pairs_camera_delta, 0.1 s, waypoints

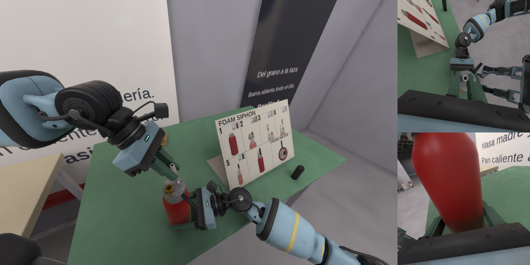R -74 260 431, -98 21 4, -9 -60 79, 76. L -63 94 323, 56 69 46, -9 60 -79, 16. Base. Head 12 37. Camera 522, 0 -80 -60

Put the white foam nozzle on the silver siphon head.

R: position x=+1 y=+0 z=+0 rotation rx=+0.6 ry=-0.2 rz=+0.2 grip=-12 | L: position x=+8 y=+6 z=+6 rotation rx=-0.3 ry=-0.7 rz=-0.3 grip=-7 | base forward=+0 left=+0 turn_left=+0.0 | head pan=-0.1 tilt=+0.0
